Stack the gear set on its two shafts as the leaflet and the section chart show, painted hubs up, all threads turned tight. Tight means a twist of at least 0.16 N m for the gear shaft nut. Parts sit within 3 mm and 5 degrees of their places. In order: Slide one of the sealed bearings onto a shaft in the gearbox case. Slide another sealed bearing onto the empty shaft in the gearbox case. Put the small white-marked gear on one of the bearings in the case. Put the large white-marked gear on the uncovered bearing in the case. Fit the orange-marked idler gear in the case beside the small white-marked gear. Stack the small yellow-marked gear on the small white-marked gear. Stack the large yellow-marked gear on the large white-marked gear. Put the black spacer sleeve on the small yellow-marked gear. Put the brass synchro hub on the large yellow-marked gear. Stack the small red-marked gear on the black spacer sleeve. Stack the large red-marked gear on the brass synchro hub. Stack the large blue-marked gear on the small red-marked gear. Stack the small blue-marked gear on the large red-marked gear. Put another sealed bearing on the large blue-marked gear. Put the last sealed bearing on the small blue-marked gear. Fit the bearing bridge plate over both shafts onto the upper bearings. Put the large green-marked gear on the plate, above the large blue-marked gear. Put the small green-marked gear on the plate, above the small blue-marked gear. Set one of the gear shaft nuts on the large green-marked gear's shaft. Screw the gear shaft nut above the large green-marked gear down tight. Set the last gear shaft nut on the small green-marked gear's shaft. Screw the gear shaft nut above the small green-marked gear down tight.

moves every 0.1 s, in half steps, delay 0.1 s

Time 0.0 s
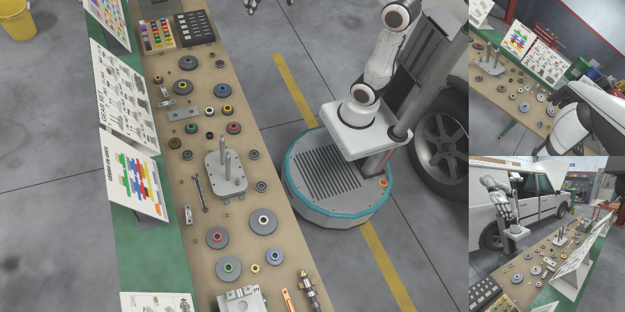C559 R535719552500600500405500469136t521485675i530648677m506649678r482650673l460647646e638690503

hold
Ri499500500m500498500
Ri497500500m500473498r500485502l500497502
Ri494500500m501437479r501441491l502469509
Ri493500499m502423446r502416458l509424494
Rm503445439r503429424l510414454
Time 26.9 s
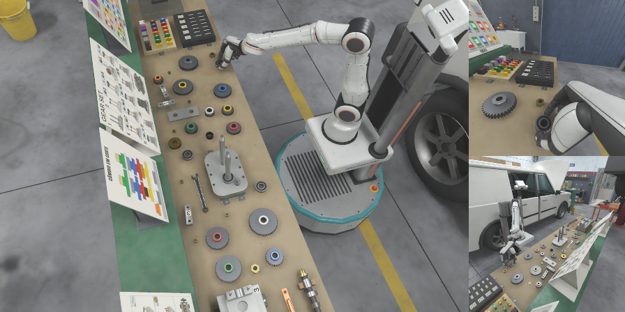C559 R485808569453588497493500600024t523535677i522599679m509562605r486557594l470555584e609713501

Rt499507498i501492497m500500496r499501497l500501497
Rt500513496i502486495r500500496l501500496
Rt500515497i502485497m500500495r500500496l501501496
Rt500515497i502485497m500500495r500500496l501501496
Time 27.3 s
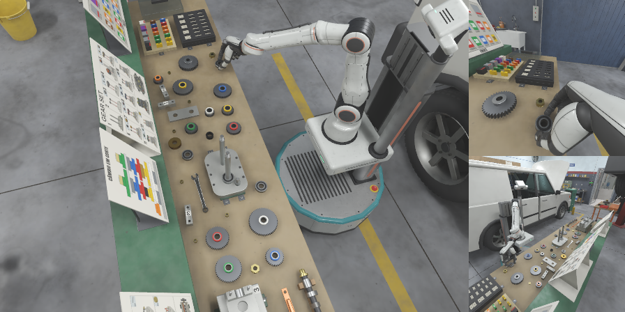C559 R485809569453588496493500600023t523535676i522597677m509562601r486557591l470556581e609713501

R500502500r500500496
R502496499m500500496r500501496l500501497
R502482499m500500496r500501496l500501497
R503462490
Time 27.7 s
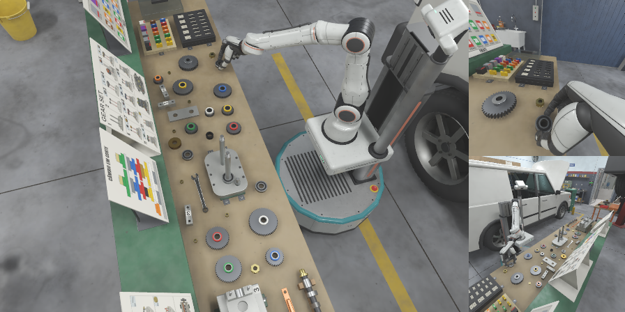C559 R485808569453588496493501600023t522535676i522597678m509562596r486557586l470558577e609713501

R501444476m500500496r499501496l500501497
R503440452m500500496r499501496l500501497
R505444425500498500500
R507448408500494500500m500501497r500502498l500501498
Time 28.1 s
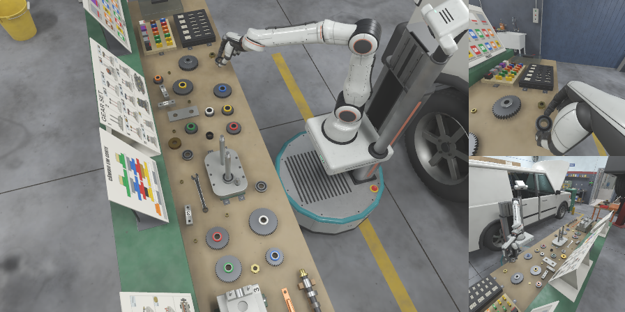C559 R485797561453588497493500600023t522536676i522597678m509563591r486558581l469559573e614712499

R507452405500492500500
R507454403499492498500
R506456404499490498500
R505454402497488500500
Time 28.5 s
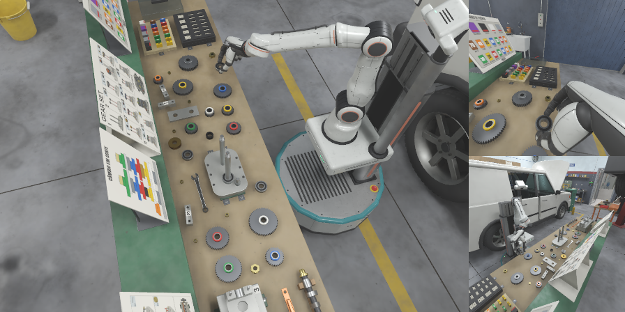C559 R486786540453588496489499599023t522535676i522597678m509564589r486560580l469560572e624712495

R505454402497488500500
R505454402499488498500
R506456401499488498500t502516497r499501499
R506456401496488498500
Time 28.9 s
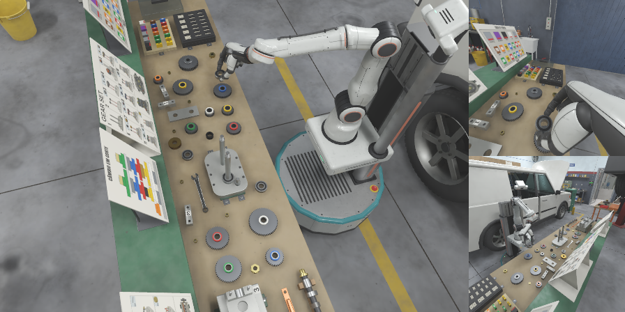C559 R487776519454588493481498598023t522535676i522597678m509564589r486560580l469560572e630712494

R506456401497488500500
R505458402497488500500
R506460401497486500500
R505462402499486498500
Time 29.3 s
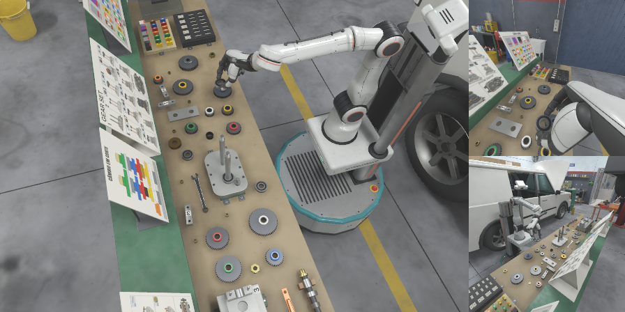C559 R488767497454588489474499596023t522536676i522597678m509564589r485561579l469560572e631712496

R506462401499488498500
R505466399497488500500
R506466398497488500500
R505468399497488500500
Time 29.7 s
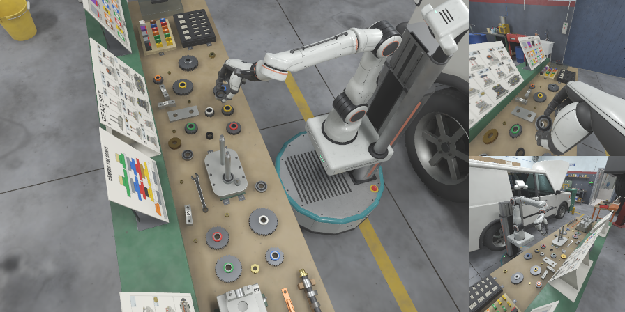C559 R489759475455588485466499594023t522536676i522597678m509564589r485561579l469560572e628712495

R505468397497488500500
R506472398499490498500
R505474397497490500500t503515496
R504478398497492500500
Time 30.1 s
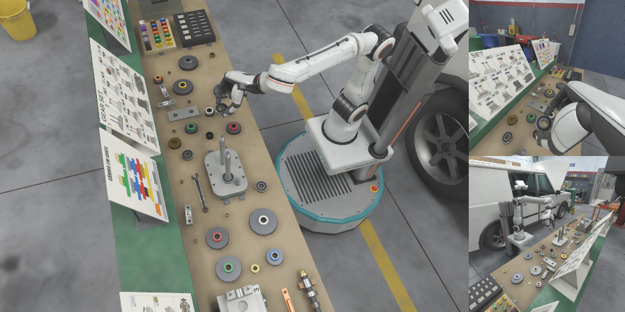C559 R489753452457588482460499591023t522536676i522597678m509564589r485561579l469560572e622712492

R505482407497492500500
R506486417
R505492432
R503498452
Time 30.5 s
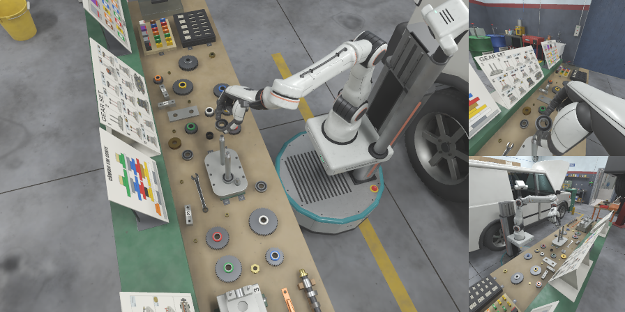C559 R490749432458588480456499590023t523536676i522597678m509564589r485561579l469560572e614713484

R502504470
R502504486
hold
hold
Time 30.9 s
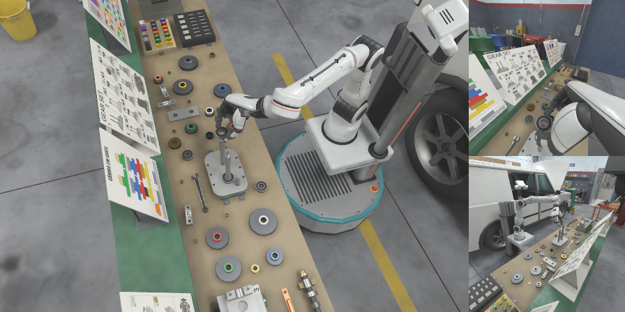C559 R490750426458588480456499590023t523536676i522597678m509564589r485561579l469560572e611714480

hold
hold
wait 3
R501498504
hold
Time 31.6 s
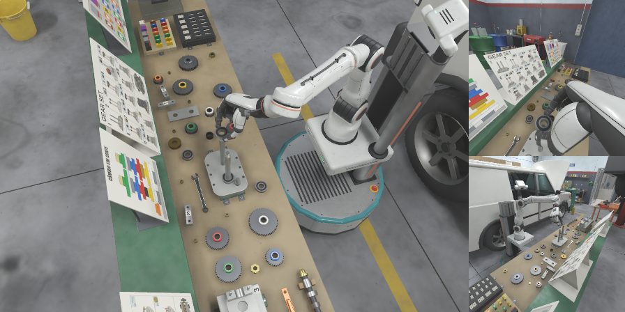C559 R490750426458588479456500590023t523536676i522597678m509564589r485561579l469560572e611714481

hold
R502498503
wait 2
R502506503
R501512504
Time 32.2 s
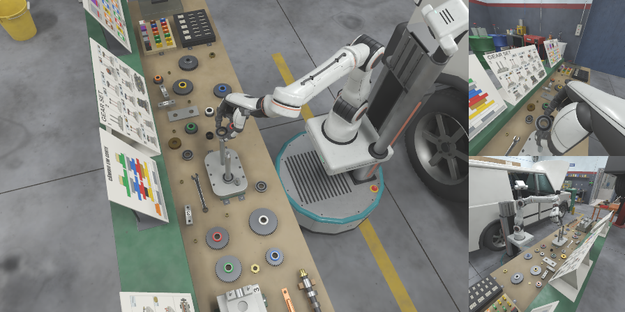C559 R490750426458588479456500590023t523536676i522597678m509564589r485561579l469560572e611714481

R501516504
R502516503
R502518503
R501522502
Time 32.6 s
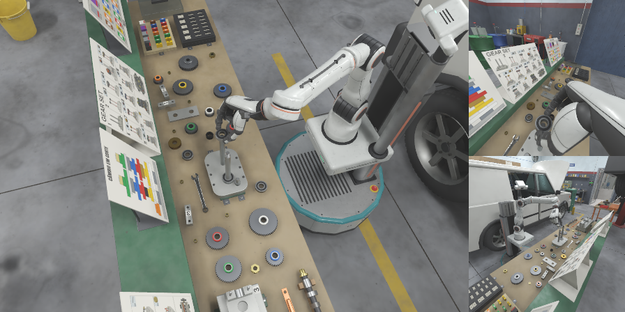C559 R491754426458588479456500590023t523536676i522597678m509564589r485561579l469560572e612714481

R500520503
R502520503
R502532503
R501550502
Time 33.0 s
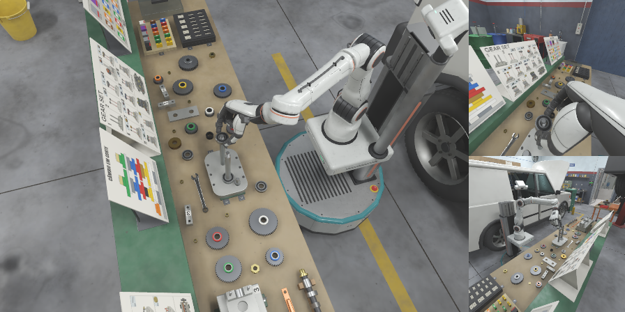C559 R490760426458588479456500590023t524536676i522597678m509564589r485561579l469560572e613713482

R501572502t499515497
R502588503
R502596503
R502592503
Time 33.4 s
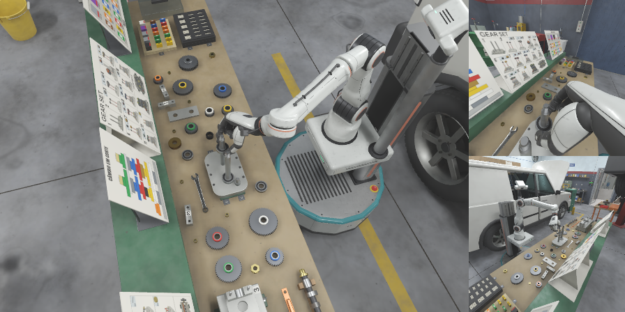C559 R490777426458588479456500590023t523536676i522597678m509564589r485561579l469560572e612713482

R502586503
R502572503
R502554503
R502540503
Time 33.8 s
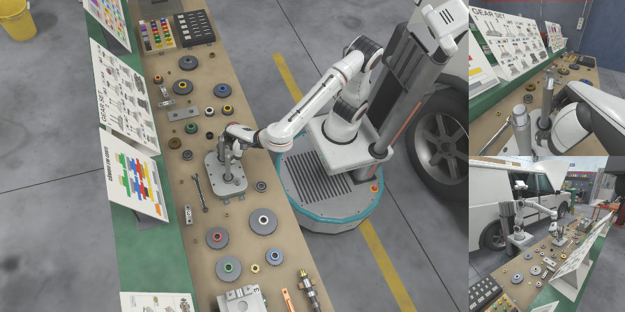C559 R490795426457588479456500590023t522536676i522597678m509564589r485561579l469560572e610714480

R502526503
R502514503t501512498i501489498
Rt500504499i500496499
R502500503t500499500i500501500
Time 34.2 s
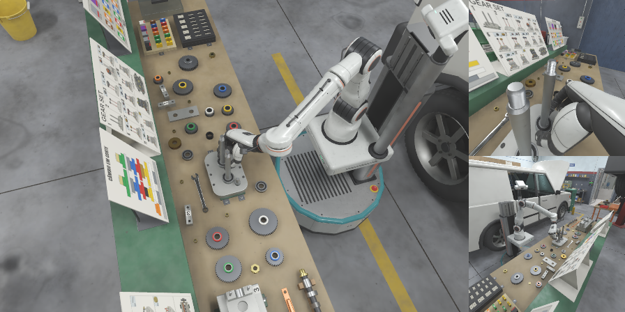C559 R490801426457588479456500590024t523536676i522597678m509564589r485561579l469560572e609715479

Ri500501500
Rt499498500i500502500
Rt499498500i500502500
Rt499495500i500505500m500499503r500499502l500499502
Rt499494500m500499508r501496504l501496504
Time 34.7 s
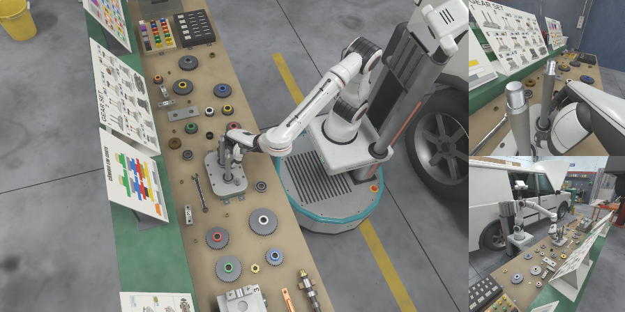C559 R491801427458588479456500590028t523533676i522600678m509564589r485561579l469560572e609715479

Rt498494500m500497510r500498509l502495506
Rt498495500m500499510r500499506l501499505
Rm499500508r500500504l501500504
Rm499501506r500500503l500500502
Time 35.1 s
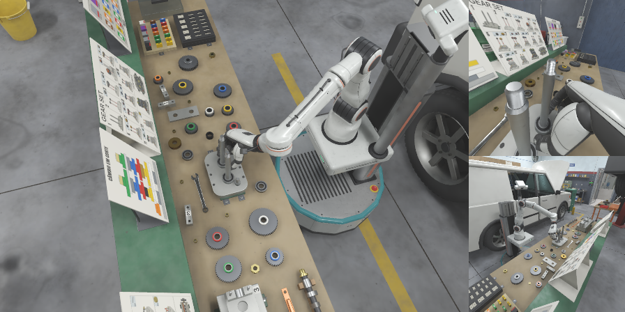C559 R491801427458588479456500590033t522528676i522604678m509561601r486558587l469556578e609715479

Rr500500503l500500502
Rt498498501r500500503l500500502
Rr500500503l501500502
R501496502r500500503l501500502
R504484502r500500503l501500503
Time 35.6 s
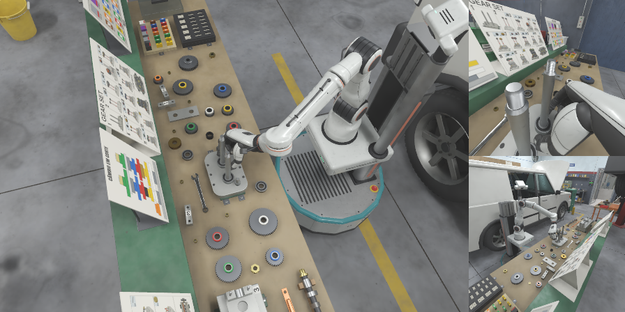C559 R491801427458588479456500590034t521528677i522604678m508562605r486557591l469556582e609715479

R511468507
R525452516500498500500t500501500
R536448530t501502500
R527458557500496500500
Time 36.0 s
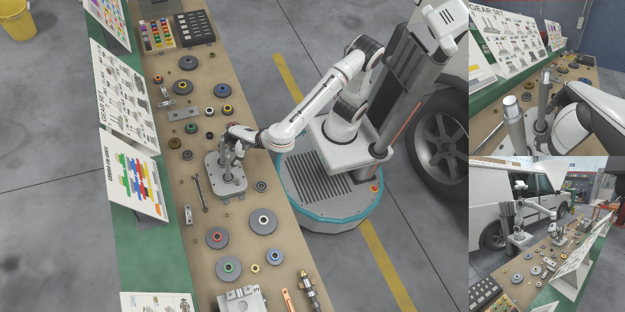C559 R493795428458588479455500589036t520526677i522604678m508562605r486557594l470556584e613713482

R508472585500494500500t501502499
R491486599499494498500
R482492603502494499500
R476498603502494499500
